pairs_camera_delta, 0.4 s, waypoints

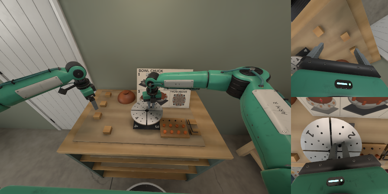R 38 64 665, -1 74 67, 98 -11 14, 16. L -323 34 589, 0 75 66, -69 -48 54, 104. Base. Camera 604, 0 -75 -66

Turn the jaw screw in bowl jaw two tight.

R: position x=+0 y=+0 z=+0 rotation rx=+0.4 ry=-38.7 rz=-34.7 | L: position x=+0 y=+0 z=+0 rotation rx=+0.0 ry=+0.0 rz=+0.1 | base forward=+0 left=+0 turn_left=+0.0
